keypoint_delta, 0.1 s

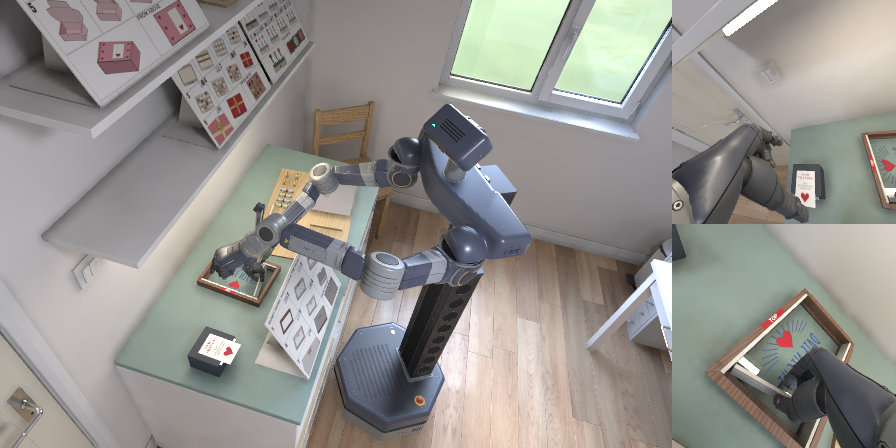R -166 1390 1063, 33 94 -5, -92 34 18, 0, tips 15 38 124, 16 54 125, 6 45 63, -10 42 56, -22 42 51. L -207 1018 808, -4 99 13, 98 2 17, 64, tips 15 7 125, 15 -101 125, 6 -44 74, -9 -40 66, -21 -40 60. Base. Camera 1422, 7 70 71, 100 -9 0

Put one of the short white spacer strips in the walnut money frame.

R495507505521487484524491487t501508497i501491497m500500500r500500500l500500500 L500500500496500499505501501t501500500i500500500m500500500l500500500 B500500500
